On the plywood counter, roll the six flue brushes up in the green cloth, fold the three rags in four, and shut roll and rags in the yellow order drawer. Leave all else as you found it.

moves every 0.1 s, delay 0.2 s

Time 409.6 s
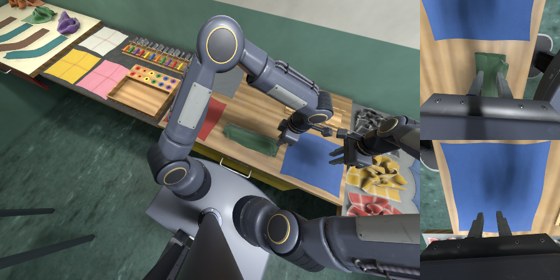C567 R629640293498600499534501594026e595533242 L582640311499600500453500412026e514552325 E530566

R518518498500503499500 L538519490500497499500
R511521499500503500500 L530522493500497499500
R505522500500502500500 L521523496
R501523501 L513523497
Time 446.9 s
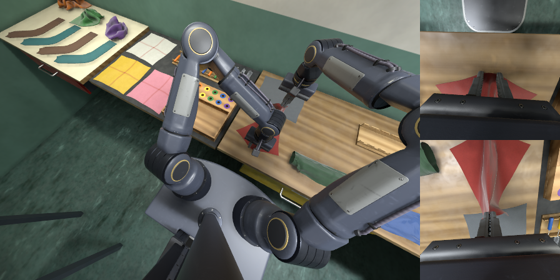C567 R582625349500600500416500553002e592544275 L554659312500600500416500555026e495562346 E530566

L500502499500500500500
hold
L499502499500500500497
hold
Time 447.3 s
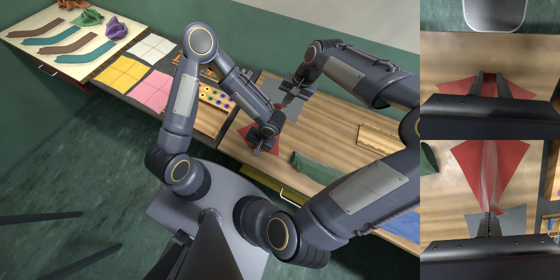C567 R582625349500600500416500553002e592544275 L554659312500600500416500554023e495562346 E530566

L499502500500500500497
hold
L499502499500500500497
hold
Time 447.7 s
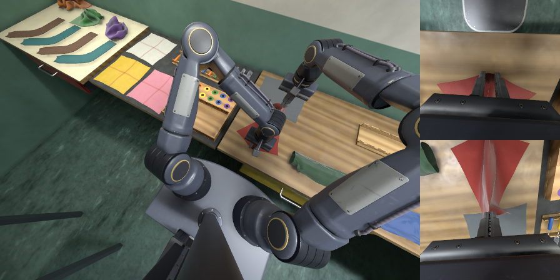C567 R582625349500600500416500553002e592544275 L554659312500600500416500554018e495562346 E530566

L499502499500500500497
hold
L499502499500500501497
hold
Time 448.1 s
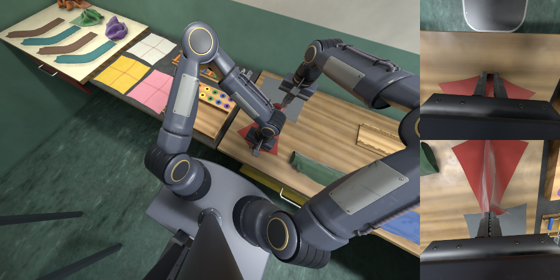C567 R582625349500600500416500553002e592544274 L554659312501600500416500554013e495562346 E530566

L499502499500500500497
hold
R499499500
hold
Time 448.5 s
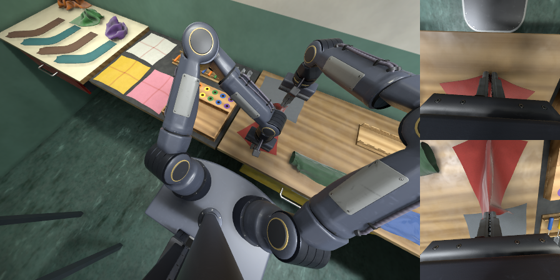C567 R582625349500600500416500553002e592544274 L554659312500600500416500554006e495562346 E530566

hold
hold
hold
hold
hold
